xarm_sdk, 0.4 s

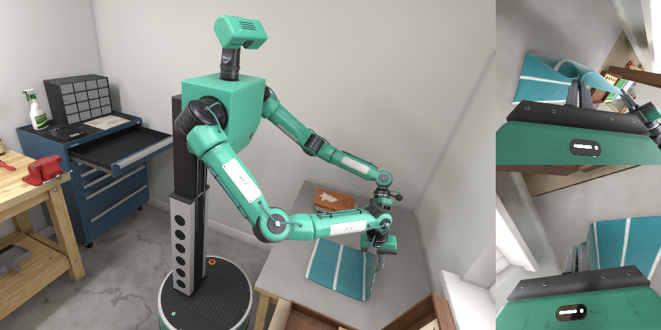R 763 -87 1024, 34 5 -94, -94 0 -34, 3. L 762 168 1017, 14 -59 -80, 29 -75 60, 5. Base. Camera 530 -927 1740, -32 83 -47, 91 41 10
right.set_servo_cartesian([763.1, -86.8, 1023.7, -159.8, 2.7, -88.8])
right.set_gripper_position(22)
left.set_servo_cartesian([762.2, 168.1, 1017.4, 143.1, 3.9, 18.4])
left.set_gripper_position(37)
base.move(0.0, 0.0, 0.0)

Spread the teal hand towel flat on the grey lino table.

right.set_servo_cartesian([786.9, -80.2, 1007.3, -158.6, 2.8, -89.0])
right.set_gripper_position(0)
left.set_servo_cartesian([787.6, 176.5, 990.9, 147.6, -3.6, 19.4])
left.set_gripper_position(0)
base.move(-0.2, -0.1, 0.0)
